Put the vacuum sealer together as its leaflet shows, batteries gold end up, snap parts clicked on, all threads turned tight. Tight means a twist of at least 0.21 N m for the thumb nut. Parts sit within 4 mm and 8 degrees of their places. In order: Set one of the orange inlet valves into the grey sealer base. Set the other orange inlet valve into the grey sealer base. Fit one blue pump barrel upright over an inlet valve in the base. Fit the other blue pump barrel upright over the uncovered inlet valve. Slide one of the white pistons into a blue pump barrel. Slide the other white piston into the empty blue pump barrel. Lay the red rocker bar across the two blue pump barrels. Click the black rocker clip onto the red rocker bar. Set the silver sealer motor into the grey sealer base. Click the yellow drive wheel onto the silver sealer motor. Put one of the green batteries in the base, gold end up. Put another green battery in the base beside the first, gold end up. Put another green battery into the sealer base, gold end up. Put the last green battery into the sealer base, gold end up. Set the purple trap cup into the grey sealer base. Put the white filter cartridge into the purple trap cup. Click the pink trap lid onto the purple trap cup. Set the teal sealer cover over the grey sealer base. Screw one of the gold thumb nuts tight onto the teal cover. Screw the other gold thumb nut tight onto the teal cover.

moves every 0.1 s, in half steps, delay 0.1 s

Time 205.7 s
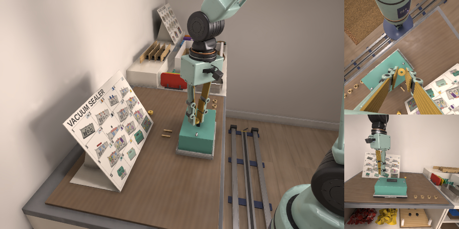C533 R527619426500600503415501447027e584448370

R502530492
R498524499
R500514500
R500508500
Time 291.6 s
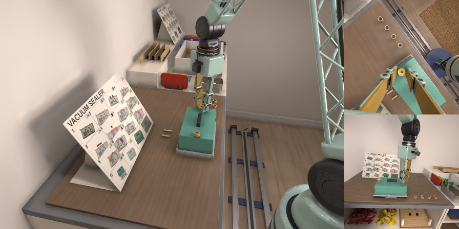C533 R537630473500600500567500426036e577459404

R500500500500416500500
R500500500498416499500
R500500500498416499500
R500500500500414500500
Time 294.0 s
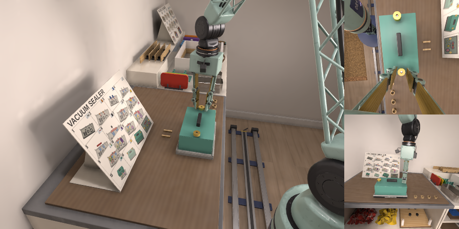C533 R537630473500600500403500526036e577459404

R498500499500414500500
R500500500500424500485
R500500500500456500500
hold
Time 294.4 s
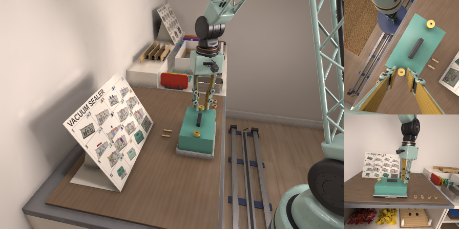C533 R537630473500600500405500470036e577459404

hold
hold
hold
R500500500499510502500
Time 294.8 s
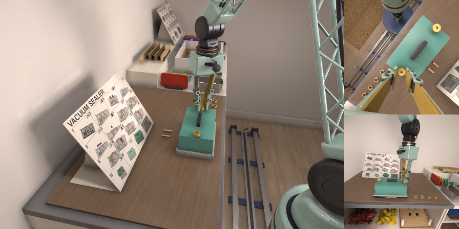C533 R537630473501600500405501468027e577459404

R500500500500542500500
R500500500500570500500
R500500500500584500500
R500500500500586500500
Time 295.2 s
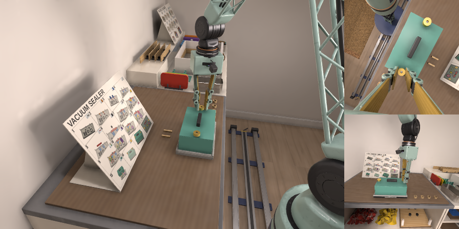C533 R537630473500600500400500503027e577459404

R500500500500586500500
R500500500500584500500
R500500500500584500500
R500500500500584500500
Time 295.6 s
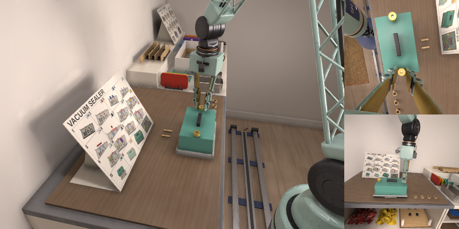C533 R537630473500600500420500560027e577459404

R500500500500586500500
R500500500500586500500
R500500500500584500500
R500500500501584498500
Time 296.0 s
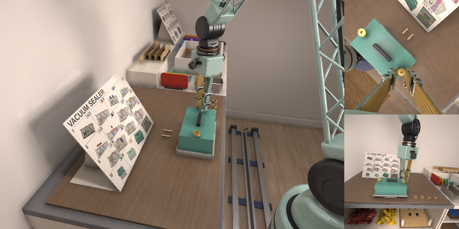C533 R537631473500600500471500596027e577459404

R500500500501584498500
R500500500500584500500
R500500500499586502500
R501500498500586500500
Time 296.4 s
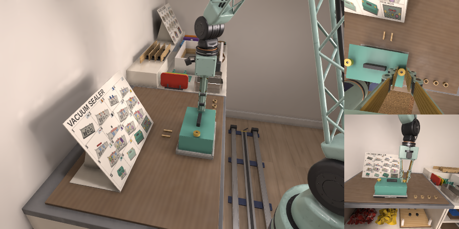C533 R537631473500600500531500595027e577459404

R500500500501584498500
R500500500500584500500
R500500500500584500500
R501500498500586500500
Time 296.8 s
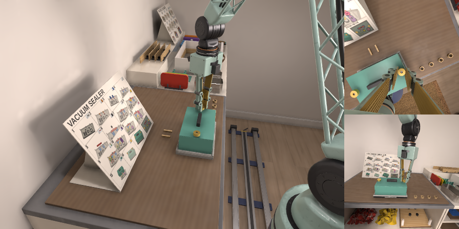C533 R537631473500600500581500559027e577459404

R500500500500586500500
R501500498500584500500
R500500500500584500500
R500500500500586500500
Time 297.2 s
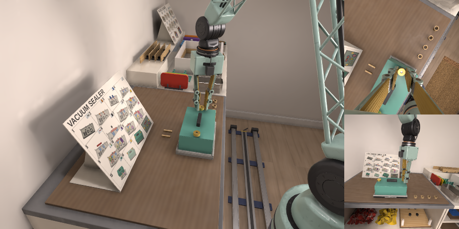C533 R537631473500600500600500501027e577459404

R500500500498584499500
R500500500500584500500
R500500500500584500500
R500500500501586498500
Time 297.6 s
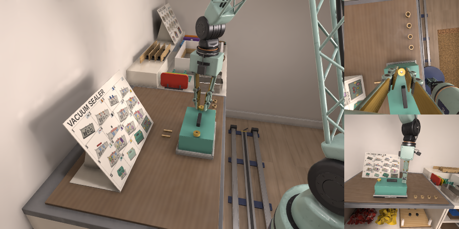C533 R537631473500600500582500443027e577459404

R500500500500586500500
R500500500500584500500
R500500500500584500500
R500500500500584500500
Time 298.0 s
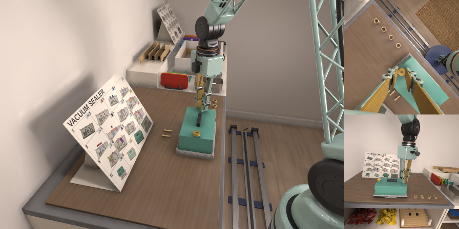C533 R537631473500600500533500406027e577459404

R500500500500586500500
R500500500500586500500
R500500500500584500500
R500500500500584500500
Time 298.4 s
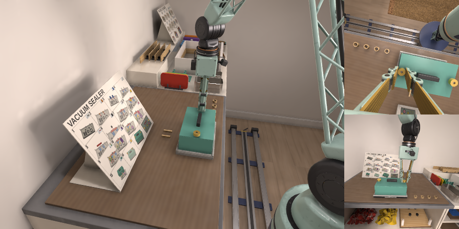C533 R537631473500600500480500402027e577459404

R500500500500584500500
R500500500500570500500
R500500500500538500500
hold
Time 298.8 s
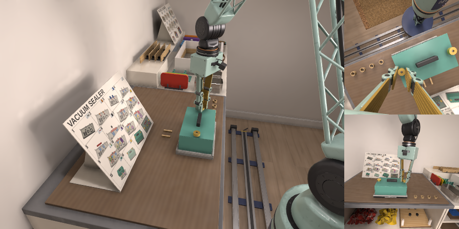C533 R537631473500600500427500432027e577459404

hold
R500500500500500500510
R500500500500500500509
hold
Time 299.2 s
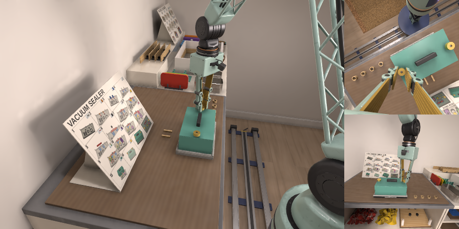C533 R537631473500600500426500433030e577459404

hold
R500500500500496500500
R500500500500468500500
R500500500500436500500
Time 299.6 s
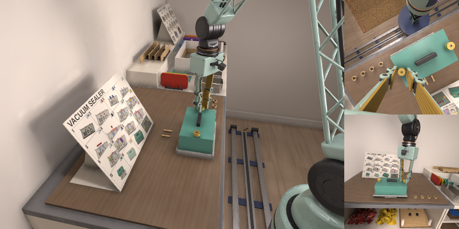C533 R537631473500600500428500431036e577459404

R500500500500418500500
R500500500500416500500
R500500500500416500500
R500500500500416500500
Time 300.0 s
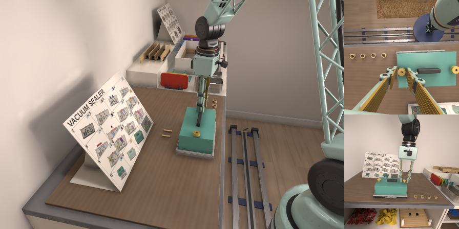C533 R537631473500600500470500404036e577459404

R500500500500416500500
R500500500500416500500
R500500500500416500500
R500500500500416500500
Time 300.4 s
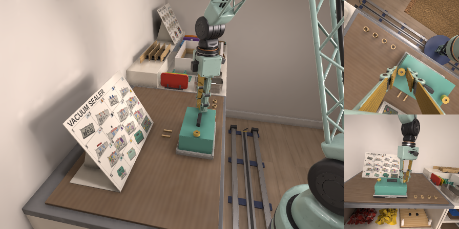C533 R537631473500600500538500408036e577459404

R500500500500416500500
R500498500500416500500
R500498500498416499500
R500500500498416499500
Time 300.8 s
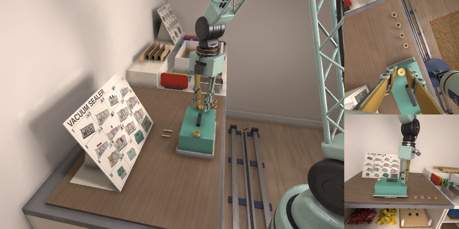C533 R537631473500600500585500447036e577459404

R500502500500416500500
R500500500499416502500
R500500500499416502500
R499500502500418500479
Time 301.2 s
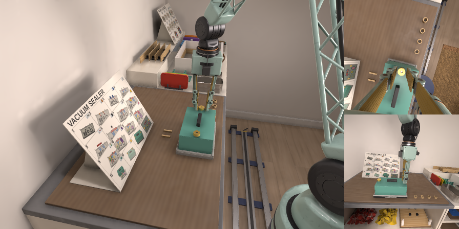C533 R537631473500600500600500505036e577459404

R500500500500440500500
hold
hold
R500500500500500500500
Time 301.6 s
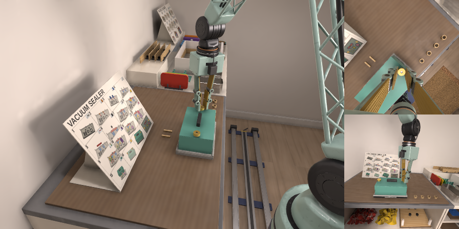C533 R537631473500600500592500539025e577459404

hold
R500500500500502500500
R500500500500526500500
R500500500500558500500
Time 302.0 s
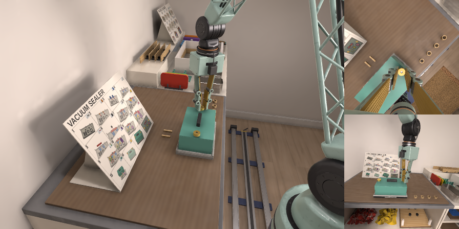C533 R537631473500600500592500539025e577459404

R500500500501578498500
R500500500501582498500
R500500500500582500500
R500500500500584500500
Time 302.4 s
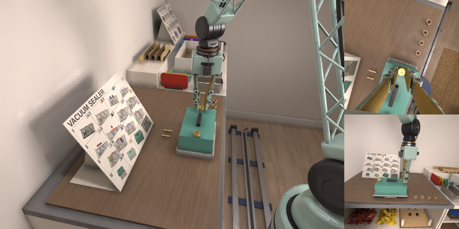C533 R537631473500600500599500483025e577459404

R500500500500584500500
R500500500500584500500
R500500500500584500500
R500500500500584500500
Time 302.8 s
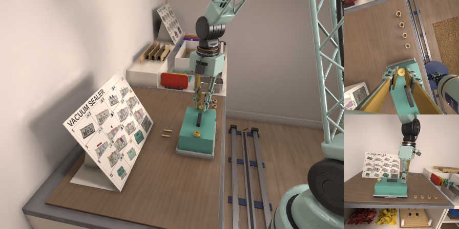C533 R537631473500600500571500429025e577459404

R500500500500584500500
R500500500500584500500
R500500500500582500500
R500500500500572500500
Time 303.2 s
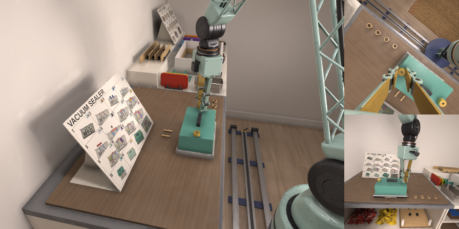C533 R537631473500600500525500403025e577459404

R500500500500544500500
R500500500500518500500
hold
hold
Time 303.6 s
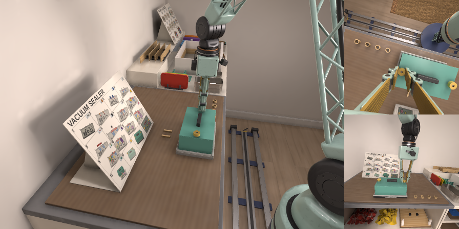C533 R537631473500600500493500400025e577459404

R500500500500504500512
hold
hold
hold
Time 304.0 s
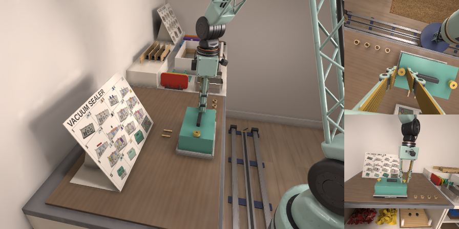C533 R537631473500600500491500400037e577459404

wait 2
R500486500
R500470500
R500440500
R500418500
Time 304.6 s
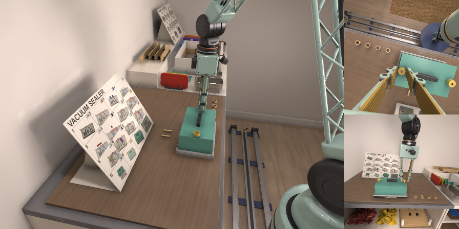C533 R537626473500600500491500400037e579457400

R501402498
R501404498
R498428499
R500456500
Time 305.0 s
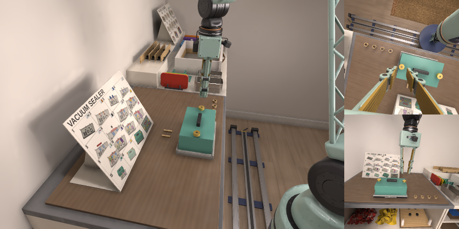C533 R537607473499600501491501400037e586452389

R499482502
hold
hold
hold
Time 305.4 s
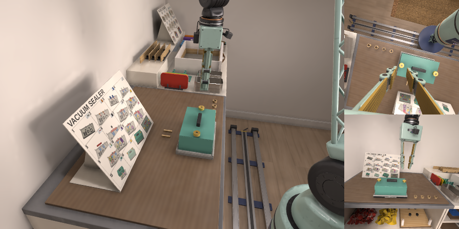C533 R537603473500600500491500400037e586452388

hold
hold
hold
hold
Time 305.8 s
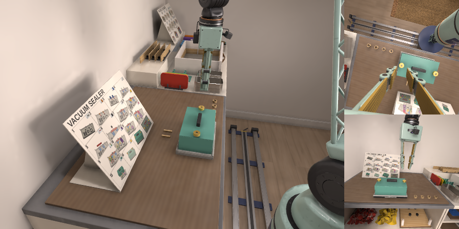C533 R537603473500600500491500400037e586452388

hold
hold
hold
hold
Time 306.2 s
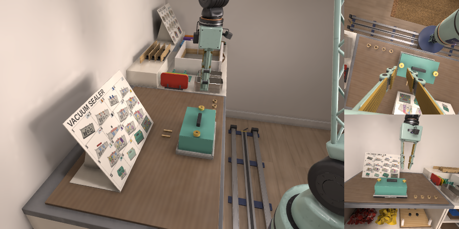C533 R537603473500600500491500400037e586452388

done
